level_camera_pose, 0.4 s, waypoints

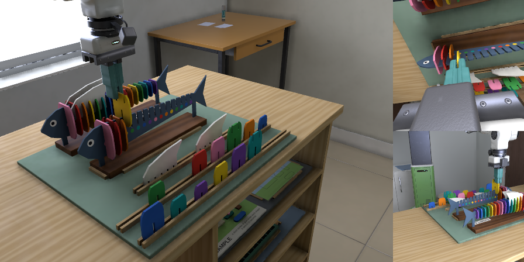R -178 292 721, 1 100 0, 65 0 76, 3. Camera 1259, -1 48 88, 100 2 0
R456573430501600500565500576003

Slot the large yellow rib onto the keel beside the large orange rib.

R456582430501600500565500576000
